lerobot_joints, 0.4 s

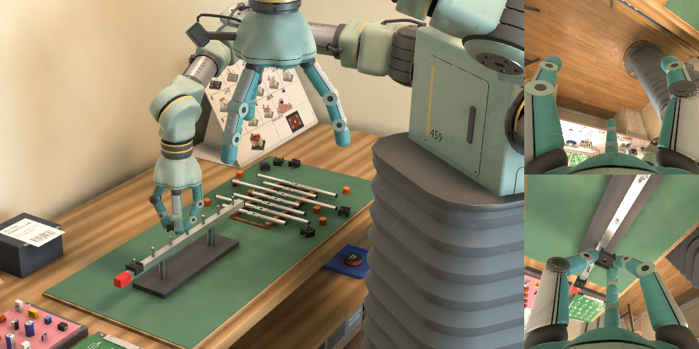R joints 95 56 -113 102 -115 83 75, 477 -336 135, 0 0 -100, -60 80 0, 16, tips 0 -30 148, 8 5 147, -7 5 147. L joints 132 29 -109 67 -108 136 -103, 525 227 535, 0 0 -100, 0 -100 0, 142, tips 0 82 147, 71 -41 147, -71 -41 147. Torso joints 487. Base. Camera 911 1122 906, -35 -85 -40, -92 38 1
{"right_j1.pos": 94.7, "right_j2.pos": 55.5, "right_j3.pos": -113.4, "right_j4.pos": 101.9, "right_j5.pos": -115.5, "right_j6.pos": 83.3, "right_j7.pos": 75.1, "right_grip.pos": 11, "right_thumb_x.pos": 0.0, "right_thumb_y.pos": -29.8, "right_thumb_z.pos": 148.0, "right_index_x.pos": 7.7, "right_index_y.pos": 5.2, "right_index_z.pos": 147.1, "right_middle_x.pos": -7.0, "right_middle_y.pos": 5.3, "right_middle_z.pos": 147.3, "left_j1.pos": 131.9, "left_j2.pos": 28.6, "left_j3.pos": -108.6, "left_j4.pos": 67.1, "left_j5.pos": -108.4, "left_j6.pos": 135.6, "left_j7.pos": -103.5, "left_grip.pos": 100, "left_thumb_x.pos": 0.0, "left_thumb_y.pos": 82.0, "left_thumb_z.pos": 146.6, "left_index_x.pos": 71.1, "left_index_y.pos": -41.0, "left_index_z.pos": 146.5, "left_middle_x.pos": -71.1, "left_middle_y.pos": -41.0, "left_middle_z.pos": 146.5, "t1.pos": 486.5, "forward.pos": 0.0, "left.pos": 0.0, "turn_left.pos": 0.0}

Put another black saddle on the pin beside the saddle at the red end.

{"right_j1.pos": 92.2, "right_j2.pos": 46.8, "right_j3.pos": -110.9, "right_j4.pos": 90.0, "right_j5.pos": -112.4, "right_j6.pos": 83.1, "right_j7.pos": 73.4, "right_grip.pos": 1, "right_thumb_x.pos": 0.0, "right_thumb_y.pos": -17.4, "right_thumb_z.pos": 143.9, "right_index_x.pos": 3.8, "right_index_y.pos": -1.5, "right_index_z.pos": 143.8, "right_middle_x.pos": -3.6, "right_middle_y.pos": -3.0, "right_middle_z.pos": 143.7, "left_j1.pos": 132.0, "left_j2.pos": 28.7, "left_j3.pos": -108.5, "left_j4.pos": 67.4, "left_j5.pos": -108.4, "left_j6.pos": 135.7, "left_j7.pos": -103.3, "left_grip.pos": 100, "left_thumb_x.pos": 0.0, "left_thumb_y.pos": 82.0, "left_thumb_z.pos": 146.6, "left_index_x.pos": 71.1, "left_index_y.pos": -41.0, "left_index_z.pos": 146.5, "left_middle_x.pos": -71.1, "left_middle_y.pos": -41.0, "left_middle_z.pos": 146.5, "t1.pos": 486.5, "forward.pos": -0.2, "left.pos": 0.0, "turn_left.pos": 0.0}
